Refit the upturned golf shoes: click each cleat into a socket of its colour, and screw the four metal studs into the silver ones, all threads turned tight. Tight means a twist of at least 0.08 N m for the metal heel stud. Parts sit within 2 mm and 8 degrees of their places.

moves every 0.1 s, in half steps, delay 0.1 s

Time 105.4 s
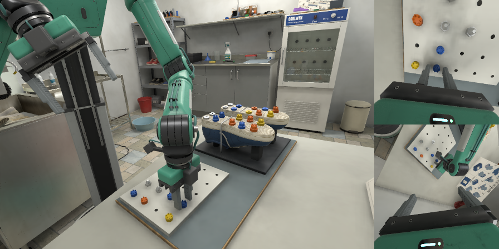C523 R449519349546588490586459529110e353527374 L489601359500600500565500576032e490524449

hold
L499498502
hold
L499498502500500500468
hold
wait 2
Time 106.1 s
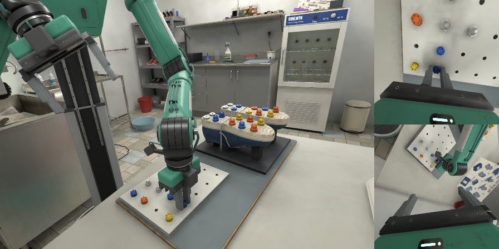C523 R449519349546588490586459529110e353527374 L489602359500600500565500576018e489524449

L499496502
L499484502
L501470503
L509446512e527492514
L518428525e537488527
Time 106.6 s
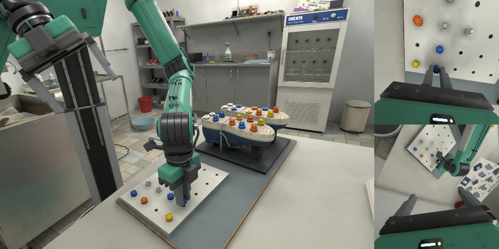C523 R449519349546588490586458529110e353527374 L490598359500600500565500576017e490524450

L538426545
L556434562
L566440573
L565444575
L565444575
